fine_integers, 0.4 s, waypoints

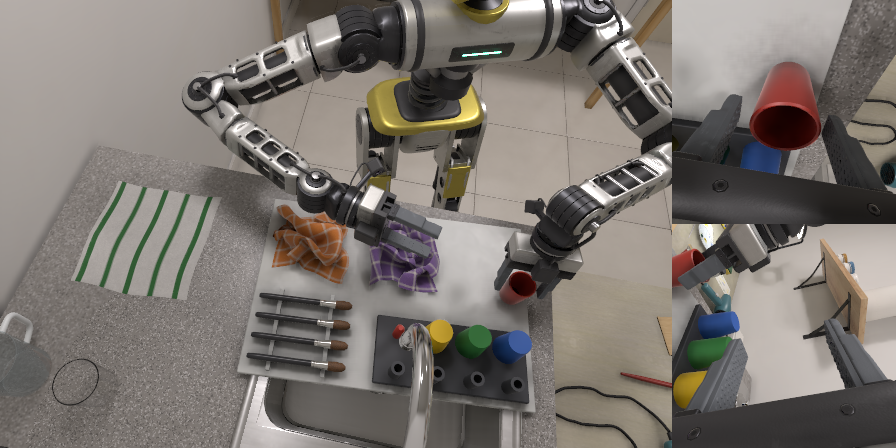R 429 -164 369, 58 82 0, 0 0 100, 67. L 492 30 238, 25 -9 -96, 35 94 0, 70. Base. Camera 702 -379 1011, -45 10 -89, 16 99 3
42864,-16383,36912,5927,18702,18683,6680,49153,3021,23819,5157,28304,-692,6954,0,0,0

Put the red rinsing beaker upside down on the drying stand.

42867,-16382,36913,5913,18694,18680,6681,49148,3014,23820,5156,28288,-695,6355,-10,1,-1
